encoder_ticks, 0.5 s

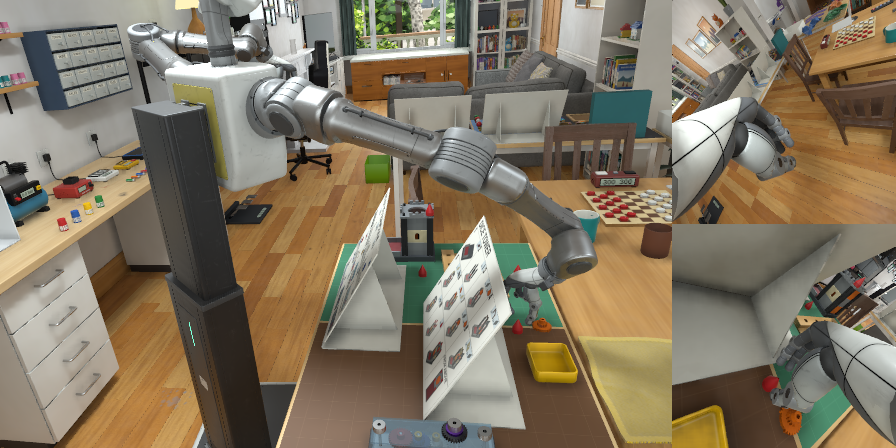R joints 28 76 -65 61 141 -65 -122, 401 -621 47, 0 0 -100, 8 100 0, 36, tips 14 25 134, 26 77 136, 7 77 135, -11 44 71. L joints 64 112 -58 140 79 -53 52, 500 396 489, 0 0 -100, -100 10 0, 12, tips 16 -37 134, 26 -65 136, 7 -65 135, -11 -44 71. Torso joints 862. Base. Camera -540 -1134 769, 57 72 -40, 76 -65 -8
2367,2917,1306,2748,3648,1304,665,36,14,25,134,26,77,136,7,77,135,-11,44,71,2774,3321,1388,3639,2947,1444,2635,12,16,-37,134,26,-65,136,7,-65,135,-11,-44,71,862,0,0,2048

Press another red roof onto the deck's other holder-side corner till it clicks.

2358,2863,1320,2674,3631,1291,639,36,15,24,134,25,77,136,7,77,135,-11,44,71,2774,3322,1388,3640,2947,1444,2635,12,16,-37,134,26,-65,135,7,-64,135,-11,-44,71,862,0,0,2048
